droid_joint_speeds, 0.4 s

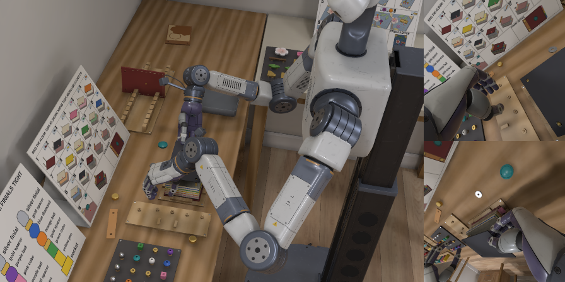R joints 20 13 -19 99 61 -93 112, 485 -9 104, -12 98 -15, 12 -14 -98, 0, tips 16 42 124, 21 55 125, 4 53 125, -12 52 121, -28 51 109. L joints 26 45 -41 122 24 -82 51, 498 201 95, 0 0 -100, -100 0 0, 31, tips 15 -24 125, 21 -70 126, 4 -70 126, -12 -70 122, -28 -72 110. Torso joints 734. Base. Camera 230 1342 1325, 9 -75 -66, -98 -17 6

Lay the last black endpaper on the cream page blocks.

[-0.02, 0.00, -0.01, -0.04, -0.01, 0.04, -0.04, 1.00, 0.000, 0.000, 0.000, 0.000, 0.000, 0.000, 0.000, 0.000, 0.000, 0.000, 0.000, 0.000, 0.000, 0.000, 0.000, 0.00, 0.00, 0.00, 0.00, 0.00, 0.00, 0.00, 0.68, 0.000, 0.000, 0.000, 0.000, 0.000, 0.000, 0.000, 0.000, 0.000, 0.000, 0.000, 0.000, 0.000, 0.000, 0.000, 0.000, 0.000, 0.000, 0.000]
